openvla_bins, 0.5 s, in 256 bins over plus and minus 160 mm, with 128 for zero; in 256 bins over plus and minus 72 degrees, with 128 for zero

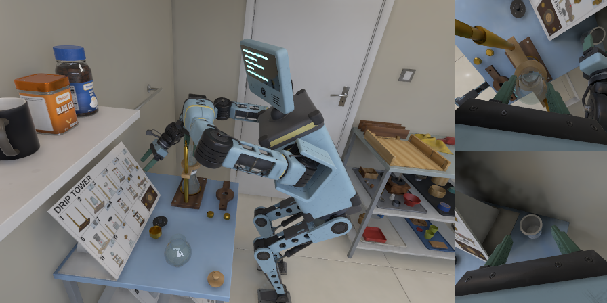R -393 59 1187, -69 72 6, -42 -46 78, 79. L -158 -5 1075, -17 90 40, -65 -41 64, 58. Base. Camera 754, 7 -87 -48

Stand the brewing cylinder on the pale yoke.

128 128 128 128 128 128 184 127 133 131 128 128 128 99 128 128 128
